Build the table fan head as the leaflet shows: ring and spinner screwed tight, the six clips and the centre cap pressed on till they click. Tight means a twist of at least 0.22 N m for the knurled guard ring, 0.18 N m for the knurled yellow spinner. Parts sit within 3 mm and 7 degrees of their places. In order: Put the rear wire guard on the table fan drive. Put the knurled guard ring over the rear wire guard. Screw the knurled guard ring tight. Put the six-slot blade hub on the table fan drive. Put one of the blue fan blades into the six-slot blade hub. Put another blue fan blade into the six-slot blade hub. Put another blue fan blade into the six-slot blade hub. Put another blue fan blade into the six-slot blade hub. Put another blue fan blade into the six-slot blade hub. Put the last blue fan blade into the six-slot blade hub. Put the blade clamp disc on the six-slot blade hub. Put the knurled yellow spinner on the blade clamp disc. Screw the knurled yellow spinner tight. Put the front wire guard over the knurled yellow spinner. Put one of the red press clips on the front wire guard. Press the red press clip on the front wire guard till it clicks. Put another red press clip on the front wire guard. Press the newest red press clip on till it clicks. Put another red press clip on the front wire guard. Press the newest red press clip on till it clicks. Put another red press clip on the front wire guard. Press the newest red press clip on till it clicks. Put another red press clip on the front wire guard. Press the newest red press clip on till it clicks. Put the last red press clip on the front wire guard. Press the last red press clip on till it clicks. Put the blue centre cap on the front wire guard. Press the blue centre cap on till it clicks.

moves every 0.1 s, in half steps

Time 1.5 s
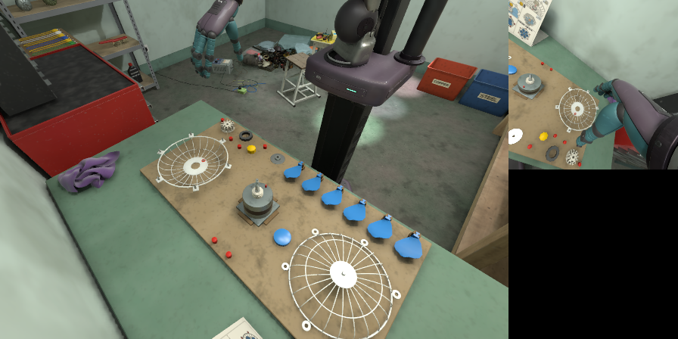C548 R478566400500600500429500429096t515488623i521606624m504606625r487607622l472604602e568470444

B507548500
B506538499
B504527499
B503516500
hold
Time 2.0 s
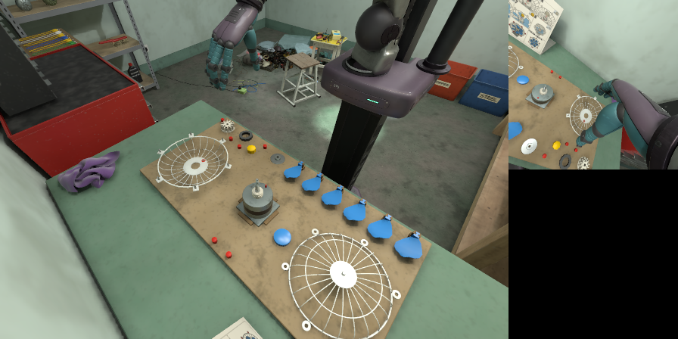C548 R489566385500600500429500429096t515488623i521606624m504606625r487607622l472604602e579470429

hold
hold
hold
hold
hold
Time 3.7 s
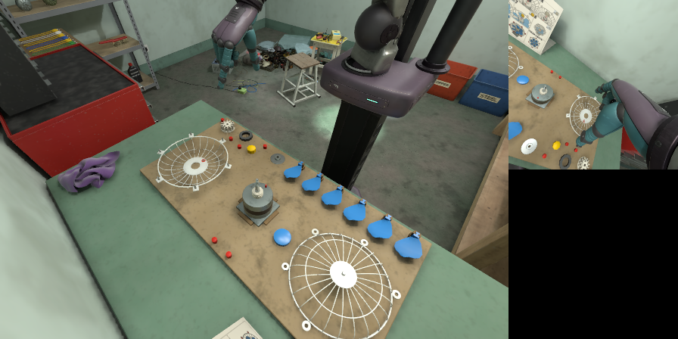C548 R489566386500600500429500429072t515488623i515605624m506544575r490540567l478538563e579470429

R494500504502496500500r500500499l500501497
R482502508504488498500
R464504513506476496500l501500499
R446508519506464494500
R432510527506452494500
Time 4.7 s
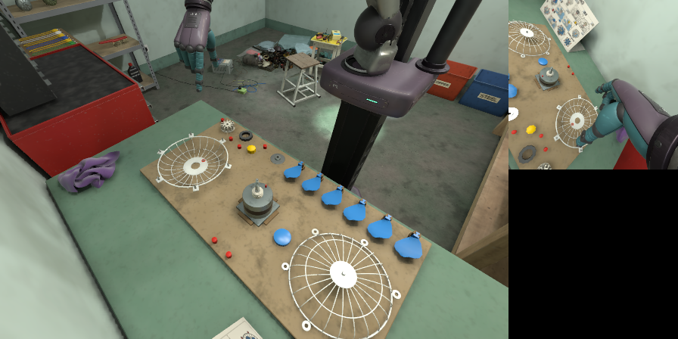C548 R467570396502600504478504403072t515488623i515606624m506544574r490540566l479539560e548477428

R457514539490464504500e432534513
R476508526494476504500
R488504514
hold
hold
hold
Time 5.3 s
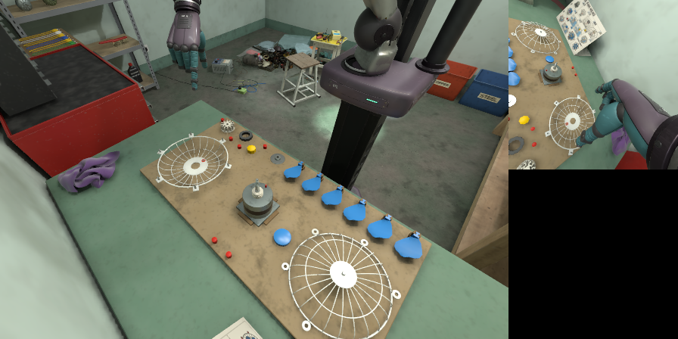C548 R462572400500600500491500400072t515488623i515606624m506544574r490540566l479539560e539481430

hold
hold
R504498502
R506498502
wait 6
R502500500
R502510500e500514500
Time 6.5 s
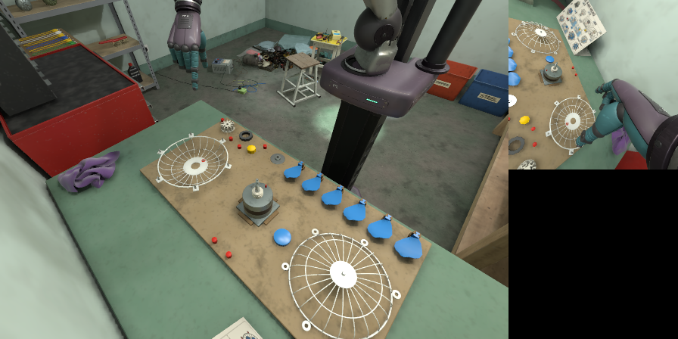C548 R462572401500600500491500400072t515488623i515606624m506544574r490540566l479539560e540481430

R502526500e500530500
R502544502e500546500
R502558502e496554500
R502564502e494556502
R504562502e496556502
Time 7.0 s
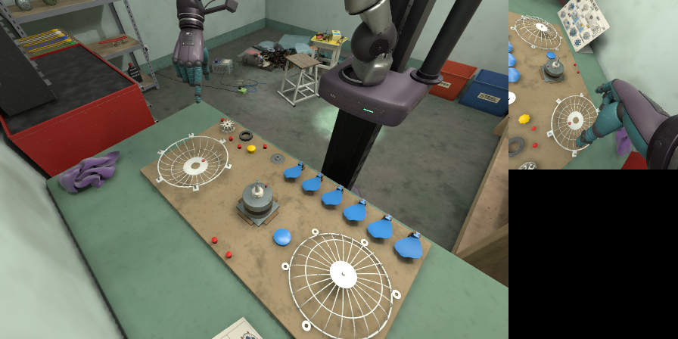C548 R462582400500600500491500400072t515488623i515606624m506544574r490540566l479539560e539490430

R504556502e498554500
R504552502e500554500
R502550500e500554500
R502552500e500554500
R502550500e500554500
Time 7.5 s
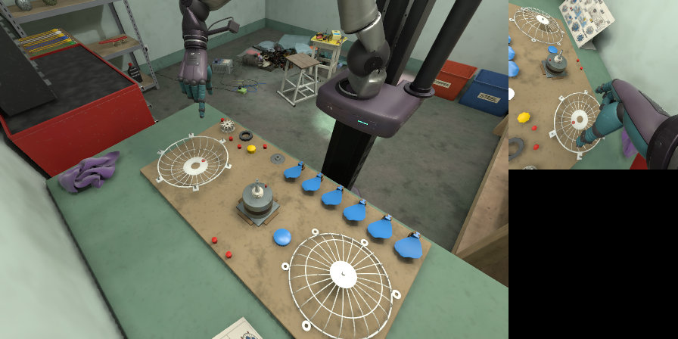C548 R462594400500600500491500400072t515488623i515606624m506544574r490540566l479539560e539501430

R502552502e500554500
R502550502e500554500
R502548502e502554500
R502538502e504550498
Re504534498
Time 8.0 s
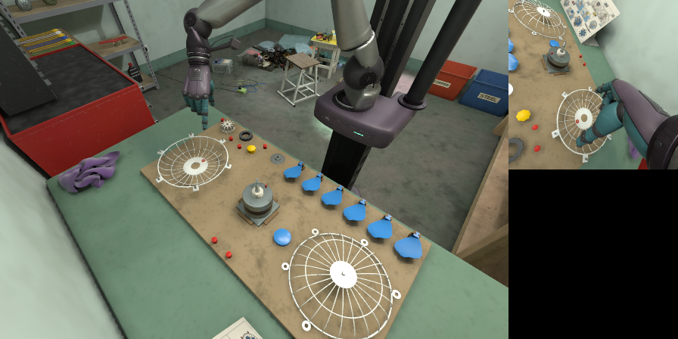C548 R462604401500600500491500400072t515488623i515606624m506544574r490540566l479539560e539512430

R502508500
hold
hold
R504500480498502500500t500503501i500497501
R507498458t500512501i500489501
R509496422500506500500i500489501
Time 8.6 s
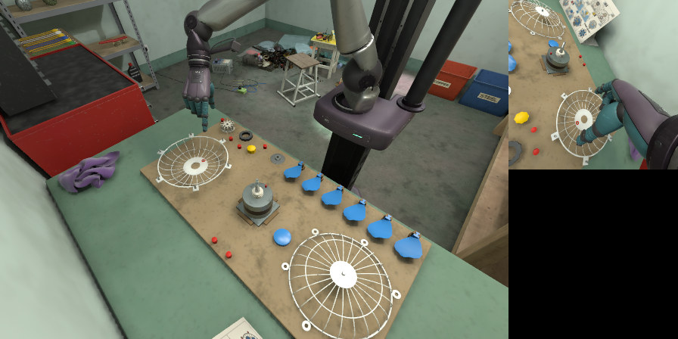C548 R462604398500600500491500400065t515492624i515601625m506544574r490540566l479539560e540514429

R510494392500508500500t500512500i500487500
R512494368500512500500t500511500i500487500
R512494354500514500500t500513500i500487500
R512494348500516500500t500513500i500487500
R512498346500518502500t500512500i500488500
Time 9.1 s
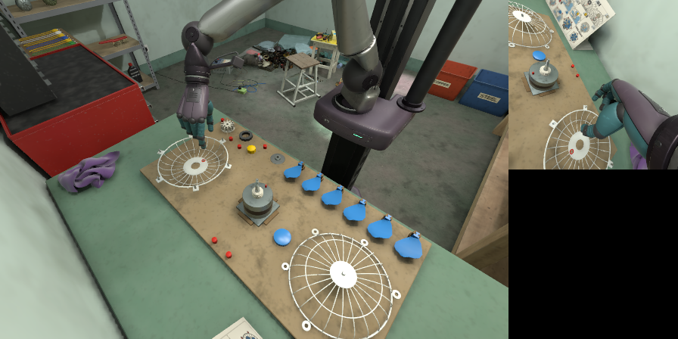C548 R464604372501600500483501402034t515512624i515579625m506544574r490540566l479539560e541514421

R512508348498520502500t500510500i500490500
R512524352498520502500t500509500i500496500
R512552364498520500500t500500499i500498500
R510578376498520500500t501510498i501487497m500500498r500500498l500500498
R510604394500520502500t500502500i500497500m500500499r499500500l500499500
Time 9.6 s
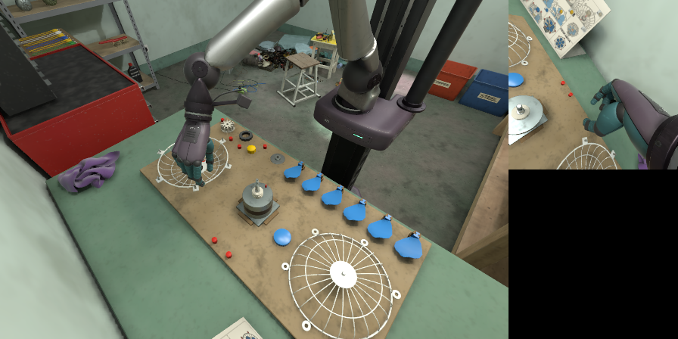C548 R466610342501600500469500405018t515523624i516568625m506544574r490540566l479539559e539518408

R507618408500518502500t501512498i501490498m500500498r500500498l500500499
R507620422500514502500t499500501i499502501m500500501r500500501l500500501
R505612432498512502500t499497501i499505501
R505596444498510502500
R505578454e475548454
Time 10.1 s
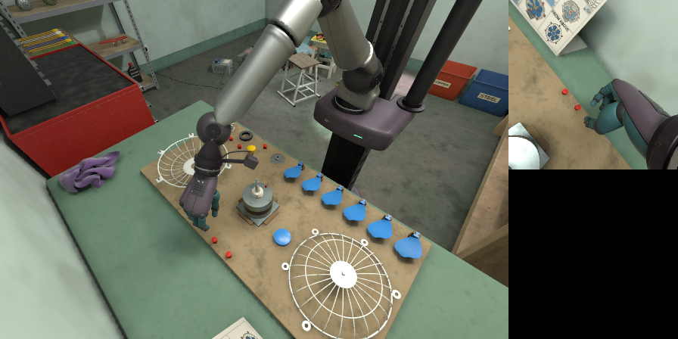C548 R467634325500600500459500409015t515526624i515568625m506544574r490540566l479539559e531529395

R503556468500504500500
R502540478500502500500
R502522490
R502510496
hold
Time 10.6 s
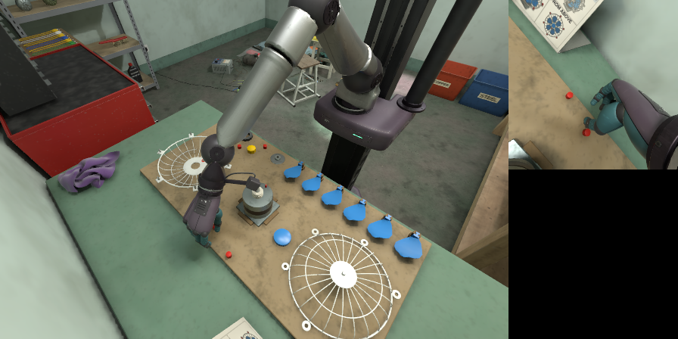C548 R468642320500600500458500409016t515525624i515569625m506544574r490540566l479539560e529534390

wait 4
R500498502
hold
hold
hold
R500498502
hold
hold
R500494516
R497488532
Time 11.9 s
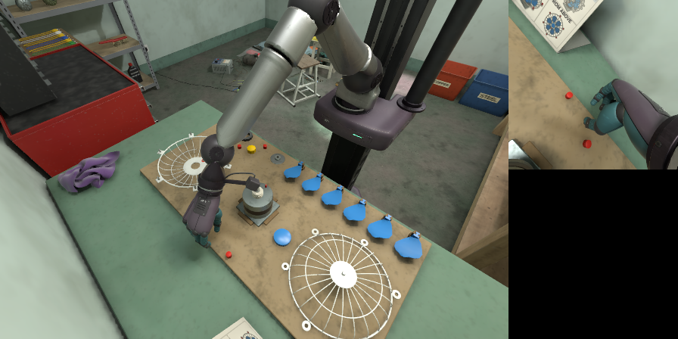C548 R468642320500600500458500409016t515525624i515569625m506544574r490540566l479539560e528534390

R495486554
R493488566
R493498568
R495504560
R497510546
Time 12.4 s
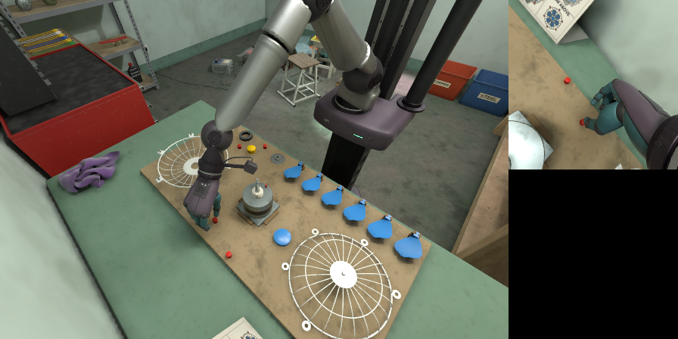C548 R466641332500600500457500409016t515525624i515569625m506544574r490540566l479539560e527530399

R497510532
R498506518
R500502510
hold
hold
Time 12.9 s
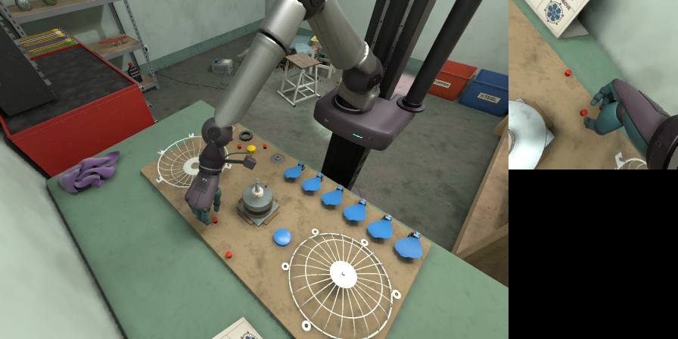C548 R466642336500600500458500409016t515525624i515569625m506544574r490540566l479539560e525530402

hold
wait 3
R502514502
R502528500
R502536500
R502534500
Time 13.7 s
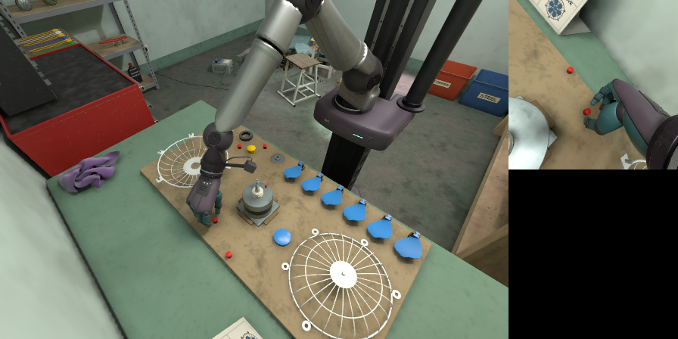C548 R466646335500600500458500409016t515525624i515569625m506544574r490540566l479539560e523532402

R502520500
R502510502
hold
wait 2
Rt500506500i500495500
hold
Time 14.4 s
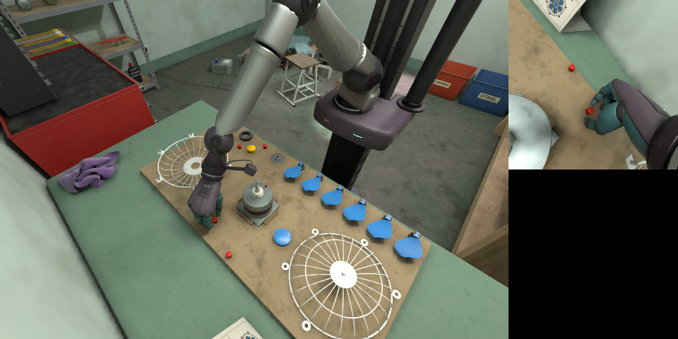C548 R466648335500600500458500409015t515526624i515569626m506544574r490540566l479539560e521534403

Rt500506500i500495500
Rt500505500i500494500
Rt500504500i500495500
Rt500504500i500494500
Rt500505500i501493500
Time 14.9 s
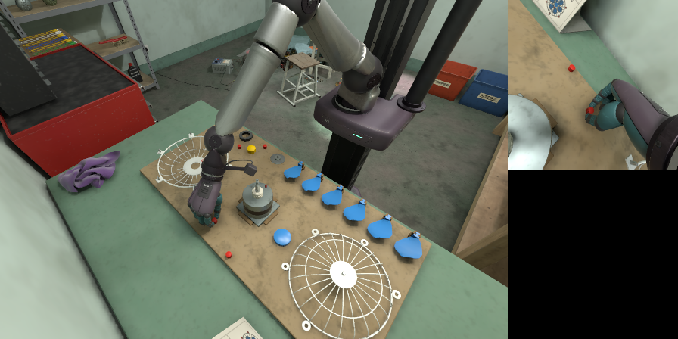C548 R466648335500600500458500409004t515534625i515562626m506544574r490540566l479539560e521534403

Rt501503499i501495499
Rt501508497i502490496m500500498r500500498l500500498
Rt501513495i502486494m500500497r500500497l501500497
Rt501515495i502486495m500500497
Rm500500497r500500497l501501497
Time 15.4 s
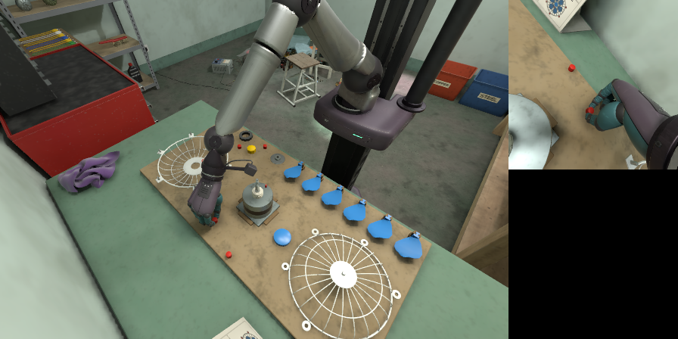C548 R466649336500600500458500409002t515534624i516559625m506544572r490540564l479539557e521534403

Rt502515495m500500497r500500497
Rm500500497l500500498
Rm500500497r500500497l500500498
hold
R500498502m500500497r500501497l500501498
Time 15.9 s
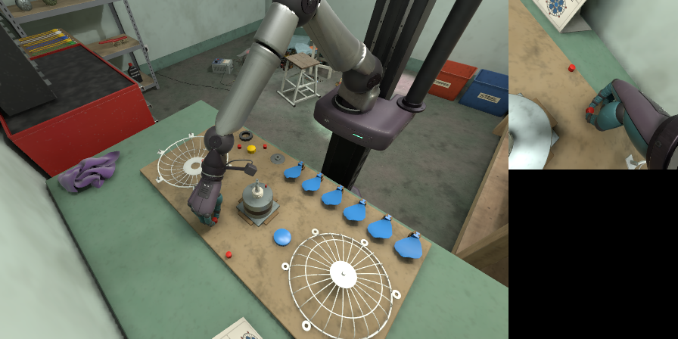C548 R466648336500600500458500409002t514535624i516559625m506544567r490540559l479540554e521534403

R496488504
R490478510500502502500t502510497i501491497m500500497l500501498
R470470528500506502500t502506498i501494498m500501498r499501499
R451474543500512500500r499502500
R437486553500514498500m500500501l500500501
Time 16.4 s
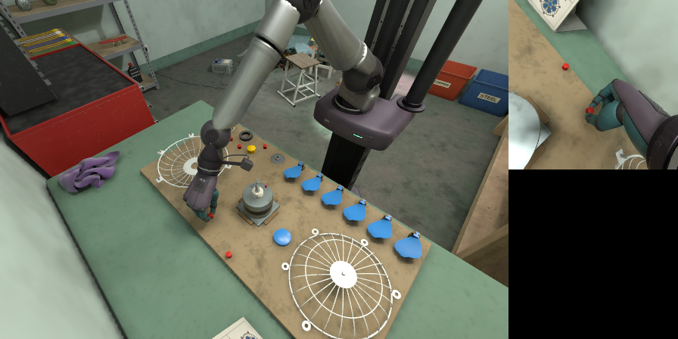C548 R462645339500600500455500411003t515534624i516559626m507545564r490542557l478541551e522532404

R439500551498512498500
R453512541500508500500
R470518530
R486520514
R494518506
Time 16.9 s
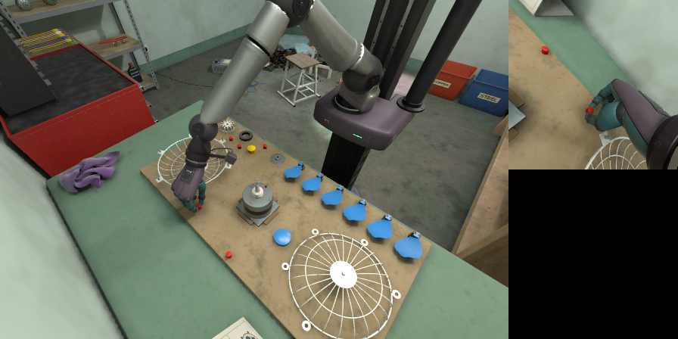C548 R453646346500600500450500413003t515534624i516559625m507545565r490543558l478541552e519535407

R498514502
hold
hold
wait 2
Rt500505499i500496499
Rt500502500i500499500
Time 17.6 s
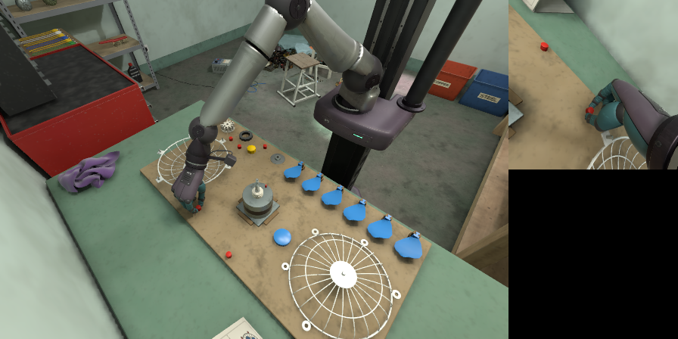C548 R452649346500600500450500413003t515534624i516559625m507545565r490543558l478541552e517537407

Rt500499500i500501500
Rt501497500i500503500
Rt500495500i499506500
Rt500491500i499511500m500499503r500498503l500500502
Rt500490500i499512500m500499505r500498504l501498505
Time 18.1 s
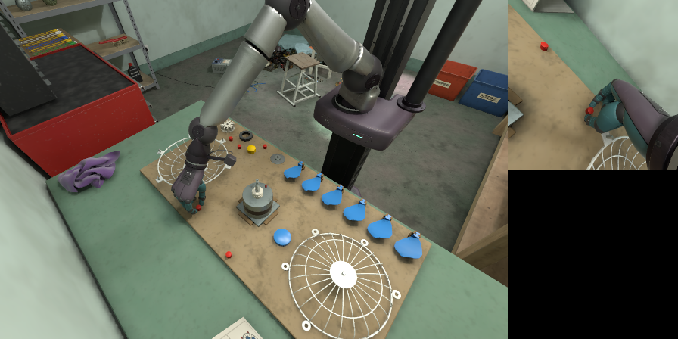C548 R452649347500600500450500413010t515529624i515564625m507544566r490542558l478541553e517537407

Rt500491500i500510500m500501504r500499503
Ri500506500m500501504r500500502l500500503
Rm500500505r500500502l500500502
Rt500504500i499500500r500499504l501499503
Rt501513498i501490499m500499501r500500502l501499501
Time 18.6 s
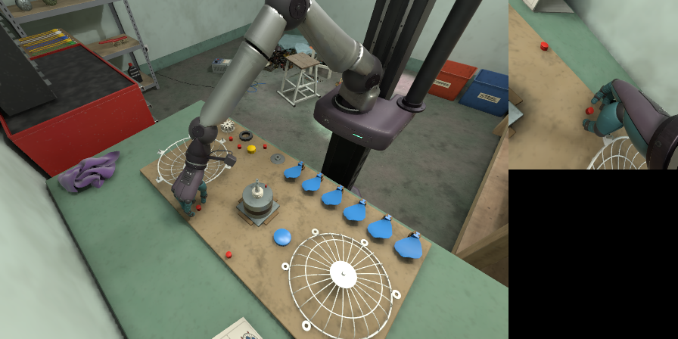C548 R452649347500600500450500413023t515521624i515573625m507544573r490541563l478540558e517537407

Rt501523495i502481496m500500497r500501498l501500498
Rt502527492i503476493r500500497
Rt499492502i499506502m499500502r500500502l500500501
Rt499486503i499510503m499500502r500500502l500500502
Rt499484503i499511503m500500502r500500502
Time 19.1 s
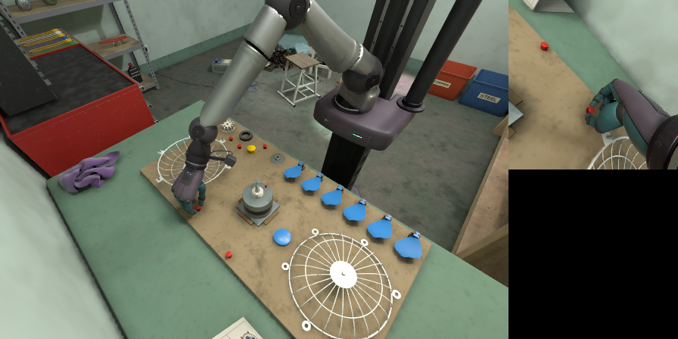C548 R452649347500600500450500413010t515529624i516565625m506544573r490540564l479539559e517537407

Rt500493501i499507501m500500501r500500502l500500501
R502498500t500500499i499506500
R502486500t500503500
R502472502t500502500
R502462502i500499500e520480492
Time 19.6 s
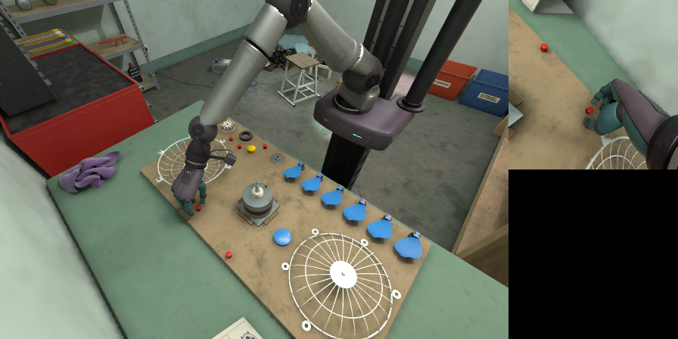C548 R452647346500600500450500413019t515524625i515573626m506544574r490540566l478539560e518536407

R502462502i500497500e520482490
R502474500i500496500e514488492
Re506494496
hold
R500498502
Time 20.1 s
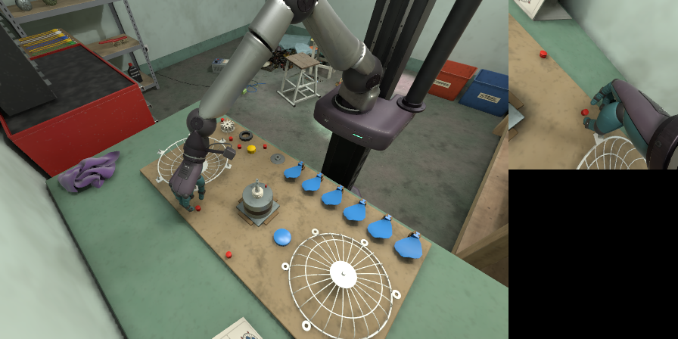C548 R452642346500600500450500413017t515524625i515570626m506543574r490540566l478539560e521533406

hold
hold
R516486496498506500500t500489500i500511500
R534470489498512500500t500483500i500517500
R564446475500522500500
R587430467500534500500
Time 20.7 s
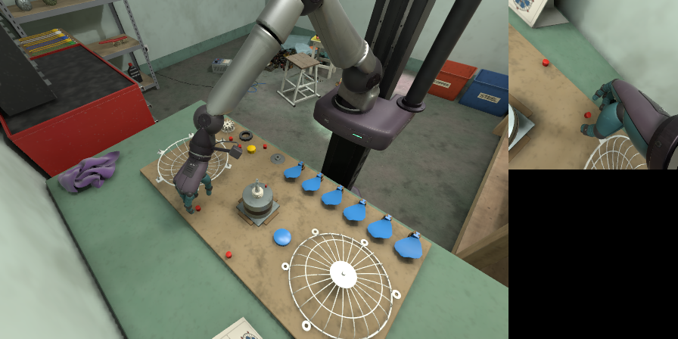C548 R458637344500600499443500418041t515509625i515585626m506544574r490540566l478539560e526529405

R601430460500542500500
R603440460500548500500e641442428
R601454462500550500500e645460420
R599470462500550500500e645478414
R597482464500548500500e647496412
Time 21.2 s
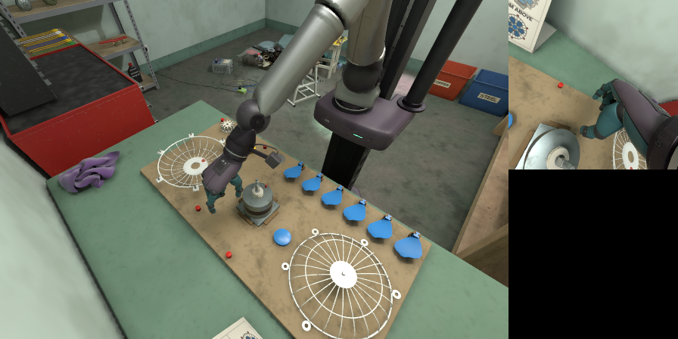C548 R479627336500600499419500441043t515507625i515586626m506544574r490540566l478539560e553517391

R597494462502548500500e651514408
R599510462502550500500e658536403
R605522458502552500500e660554405
R605540458500552502500e658572407
R603556460502548502500e649590412
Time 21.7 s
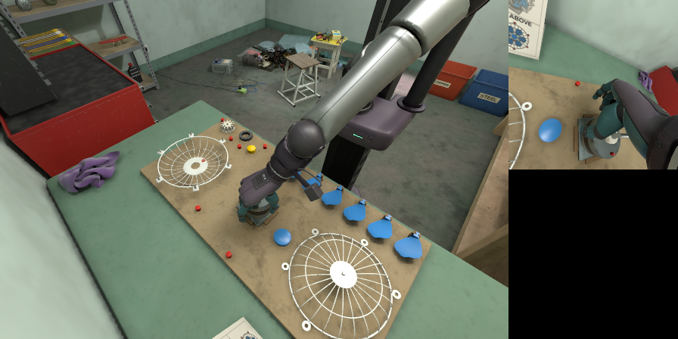C548 R500631327501600499404500473043t515507625i515586626m506544574r490540566l478539560e585524373

R591564465502540502500
R576562471502530500500
R556548479500520500500
R540536487
R524522492
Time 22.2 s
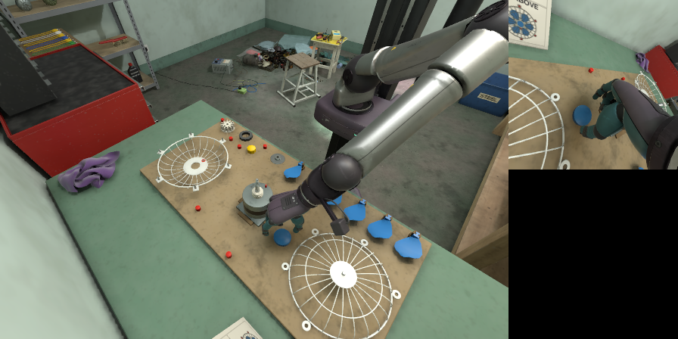C548 R514642322500600500400500491043t515507625i515586626m506544574r490540566l478539560e604539362

R512510498500502500500
hold
hold
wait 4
R498512504
R496526506
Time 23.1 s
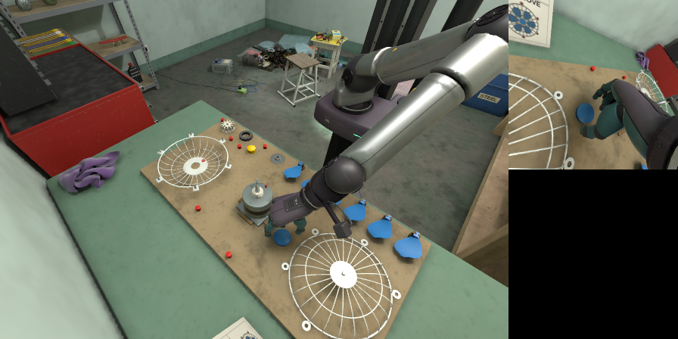C548 R515643321500600500400500492043t515507625i515586626m506544574r490540566l478539560e606540361

R496534506
R498532504
R500520504
hold
hold
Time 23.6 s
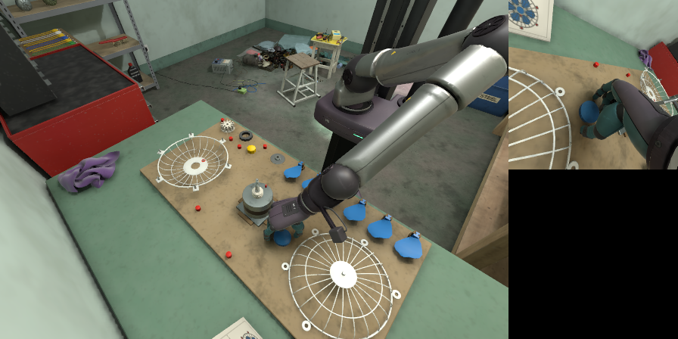C548 R514649322500600500400500492043t515507625i515586626m506544574r490540566l478539560e604543359

R500500502
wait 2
Rt500504500i500497500
hold
Rt500504500
Rt500504500i500496500
hold
Rt500503500i500496500
Rt500503500i500496500
Rt500503500i500496500
Rt500504500i500496500
Rt500499500i500495500
hold
Ri500494500
hold
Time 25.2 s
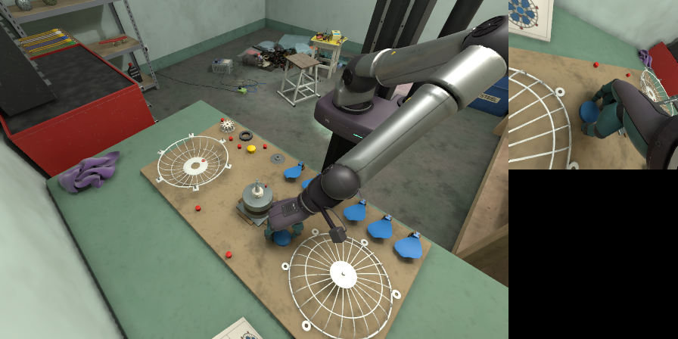C548 R514649322500600500400500492035t515512625i514579626m506543574r490540566l478539560e604544359

Ri500494500
Ri501494500
Ri501493500
Ri500493500
Ri500492499
Ri500491499
Ri500491499
hold
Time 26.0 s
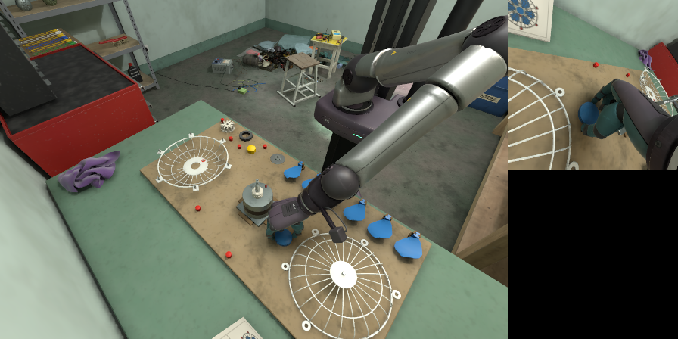C548 R514649322499600500400499492032t515511625i514572626m506543574r490540566l478539560e605544359

Rt500504500i501495499
Rt501511499i502490498m500500498r500500498l501500498
Rt501518498i503484496m500500497r500500497
Rt501518497i503481495m500500497l501500497
Rt501518498i503480495m500500497r500500497
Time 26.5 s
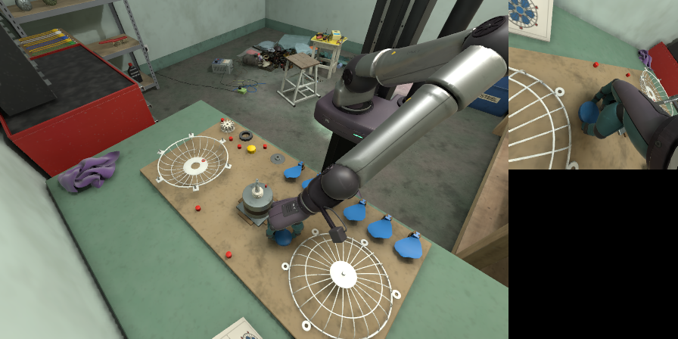C548 R514649322500600500400500492028t515514624i515570625m506543571r490540563l479539557e605544359

R502500502m500500497r500500497l501500497
Rm500500497
Rt501518497m500500497r500500497l500500498
Ri502481495m500500497l500500498
R500498502
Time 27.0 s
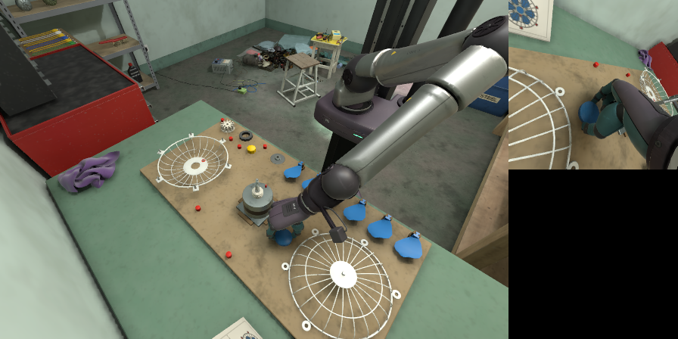C548 R514649322500600500400500492028t515514624i515570625m506544566r490540560l479539554e605544359

R500488504m500500497r500501497l500501498
R498474506
R494448514
R490424520m500501499r500501499l500501499
R484396530
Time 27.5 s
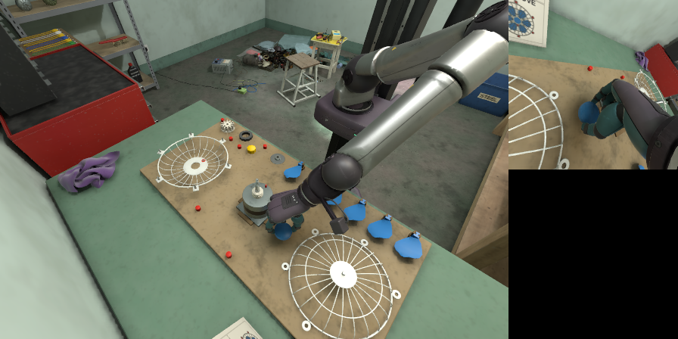C548 R513640324500600500400500492028t515513624i515569625m506544563r490541557l478541552e605539362

R481374536
R475360544500502500500t502519497r500501499l500501499
R471360554
R463376569500504500500
R453400587
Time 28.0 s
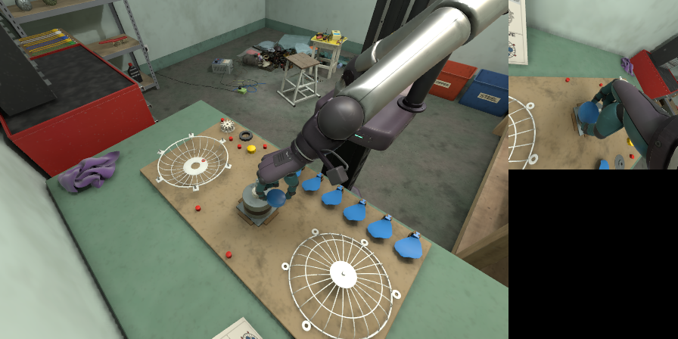C548 R507613334500600500400500493029t516513624i515569625m506544563r490542556l478542551e604524377

R440434609
R430462625500502498500
R424484635500504500500
R422494637
R424500637
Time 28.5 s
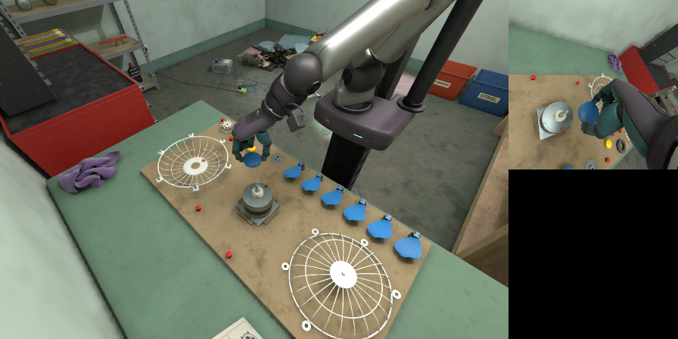C548 R493607359500600500400500495029t516513624i515569625m506544563r490542556l478542550e594513390

R424500639500502500500
R424500639
R422498639500504500500
R424498639
R424498639500504502500
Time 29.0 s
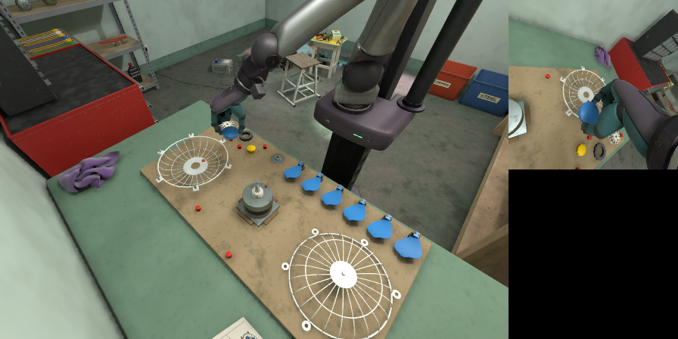C548 R476607387501600500400501496029t516513624i515569625m506544563r490542556l478542550e578507402

R424498639
R422500639500504502500
R424510637
R428528631
R438558617
